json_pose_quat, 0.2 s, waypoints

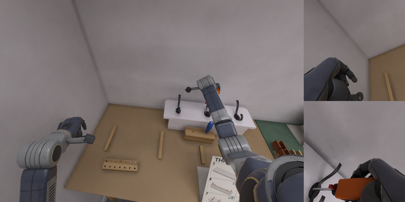R 606 -498 1150, -18 -45 -87, 88 -47 5, 34, tips -2 20 122, 22 67 124, 4 71 124, -13 62 120, -28 67 109. L 457 215 1216, 26 0 -96, -96 -1 -26, 13, tips 15 -27 124, 15 -67 126, 6 -43 74, -10 -41 66, -22 -39 60. Base. Camera 108 -13 1708, 69 -14 -71, -20 -98 0
{"right": {"position": [0.606, -0.498, 1.150], "rotation": [0.152, 0.833, 0.493, -0.201], "gripper": 0.034, "thumb": [-0.002, 0.020, 0.122], "index": [0.022, 0.067, 0.124], "middle": [0.004, 0.071, 0.124], "ring": [-0.013, 0.062, 0.120], "little": [-0.028, 0.067, 0.109]}, "left": {"position": [0.457, 0.215, 1.216], "rotation": [0.092, -0.703, 0.699, -0.095], "gripper": 0.013, "thumb": [0.015, -0.027, 0.124], "index": [0.015, -0.067, 0.126], "middle": [0.006, -0.043, 0.074], "ring": [-0.010, -0.041, 0.066], "little": [-0.022, -0.039, 0.060]}, "base": [0.000, 0.000, 0.000]}

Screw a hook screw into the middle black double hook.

{"right": {"position": [0.602, -0.497, 1.130], "rotation": [0.138, 0.836, 0.492, -0.201], "gripper": 0.019, "thumb": [0.018, 0.060, 0.109], "index": [0.021, 0.050, 0.119], "middle": [0.004, 0.060, 0.121], "little": [-0.027, 0.066, 0.109]}, "left": {"position": [0.459, 0.214, 1.216], "rotation": [0.093, -0.703, 0.699, -0.094], "gripper": 0.014, "thumb": [0.015, -0.026, 0.124], "index": [0.015, -0.066, 0.125], "middle": [0.006, -0.044, 0.074], "little": [-0.021, -0.039, 0.060]}}
